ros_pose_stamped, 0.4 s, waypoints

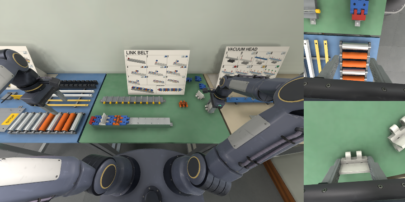R 422 -387 16, 0 0 -100, 98 -18 0, 55. L 320 438 191, 0 0 -100, -100 4 0, 67. Base. Head 0 53. Camera 46 0 590, 60 0 -80, 0 -100 0
right_pose: {position: {x: 0.4221, y: -0.3870, z: 0.0160}, orientation: {x: 0.766, y: 0.642, z: -0.001, w: 0.001}}
right_gripper: {position: 0.0548}
left_pose: {position: {x: 0.3197, y: 0.4379, z: 0.1910}, orientation: {x: 0.691, y: -0.723, z: -0.002, w: 0.001}}
left_gripper: {position: 0.0666}
base: {forward: 0.0000, left: 0.0000, turn_left: 0.000}
head: {pan: 0.000, tilt: 0.925}

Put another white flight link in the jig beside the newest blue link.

right_pose: {position: {x: 0.4202, y: -0.3782, z: 0.0540}, orientation: {x: 0.747, y: 0.665, z: -0.003, w: 0.000}}
right_gripper: {position: 0.0436}
left_pose: {position: {x: 0.3198, y: 0.4377, z: 0.1910}, orientation: {x: 0.692, y: -0.722, z: -0.002, w: 0.001}}
base: {forward: 0.0001, left: 0.0000, turn_left: 0.000}
head: {pan: 0.003, tilt: 0.923}
